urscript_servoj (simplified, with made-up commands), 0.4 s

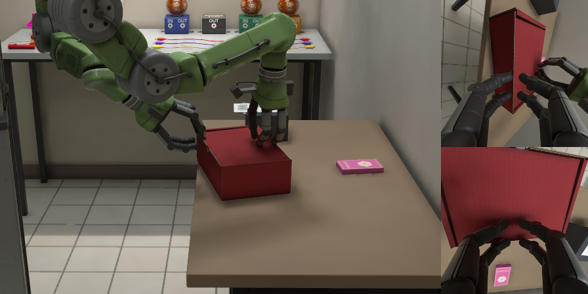R joints -18 2 27 76 149 125 65, 484 -12 98, 0 22 -98, -3 97 22, 16, tips 18 -17 147, 18 15 146, -18 15 146, -18 -16 146. L joints -76 -41 31 101 103 93 51, 322 -4 108, 77 -3 -64, 64 -2 77, 10, tips 19 14 146, 18 -12 147, -18 -13 147, -18 13 147. Torso joints 794. Base. Camera -13 -1379 625, 26 90 -36, 96 -28 0
right: servoj([-0.3113, 0.0425, 0.4628, 1.3180, 2.5933, 2.1793, 1.1310])
right: rq_move(222)
right: set_thumb([0.018, -0.017, 0.147])
right: set_index([0.018, 0.015, 0.146])
right: set_middle([-0.018, 0.015, 0.146])
right: set_ring([-0.018, -0.016, 0.146])
left: servoj([-1.3235, -0.7205, 0.5460, 1.7573, 1.7989, 1.6282, 0.8935])
left: rq_move(235)
left: set_thumb([0.019, 0.014, 0.146])
left: set_index([0.018, -0.012, 0.147])
left: set_middle([-0.018, -0.013, 0.147])
left: set_ring([-0.018, 0.013, 0.147])
set_torso([0.794])
set_base([0.000, 0.000, 0.0000])

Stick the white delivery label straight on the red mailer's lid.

right: servoj([-0.2907, 0.0246, 0.5913, 1.2888, 2.3845, 2.3712, 0.8646])
right: rq_move(208)
right: set_thumb([0.018, -0.020, 0.147])
right: set_index([0.018, 0.018, 0.147])
right: set_middle([-0.018, 0.018, 0.146])
right: set_ring([-0.018, -0.019, 0.147])
left: servoj([-0.8175, -0.8415, 0.5853, 1.9030, 2.2160, 1.2947, 0.5003])
left: rq_move(185)
left: set_thumb([0.019, 0.025, 0.146])
left: set_index([0.018, -0.025, 0.147])
left: set_middle([-0.018, -0.025, 0.147])
left: set_ring([-0.018, 0.025, 0.147])
set_base([0.000, 0.000, -0.0007])
